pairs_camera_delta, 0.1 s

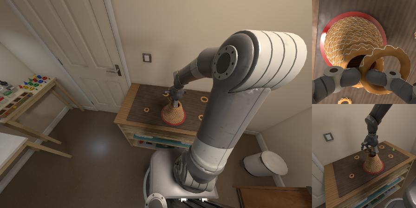R 141 -22 830, 0 45 89, -1 -89 45, 7, tips 0 -17 158, 30 95 176, 0 13 161, -30 97 176. Base. Camera 872, 0 -61 -79

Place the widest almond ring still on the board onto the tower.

position x=+20 y=+21 z=-9 rotation rx=-0.6 ry=+0.1 rz=+0.0 grip=-7 thumb thumb_x=+0 thumb_y=+5 thumb_z=-2 index index_x=+0 index_y=+0 index_z=+0 middle middle_x=+0 middle_y=-9 middle_z=-4 ring ring_x=+0 ring_y=-2 ring_z=+1 | base forward=+0 left=+0 turn_left=+0.0
